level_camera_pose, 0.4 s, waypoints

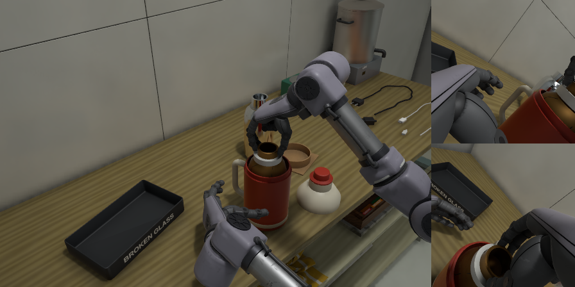R 104 487 704, 0 100 0, -88 0 48, 41, tips 15 20 124, 23 77 125, 5 74 125, -11 40 60, -27 37 55. L 36 583 638, 65 29 70, 73 0 -68, 96, tips 15 19 119, 27 -112 120, 5 -113 121, -17 -115 117, -41 -109 98. Base. Camera 1484, -2 56 83, 100 4 0
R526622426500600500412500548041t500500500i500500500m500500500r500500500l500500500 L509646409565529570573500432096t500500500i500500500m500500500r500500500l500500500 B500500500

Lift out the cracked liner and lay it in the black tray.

R526612426500600500412500548026t503531491i499484497m500482494r500501496l500501497 L507635410570526567569500428096t500502499i500499500m500499499
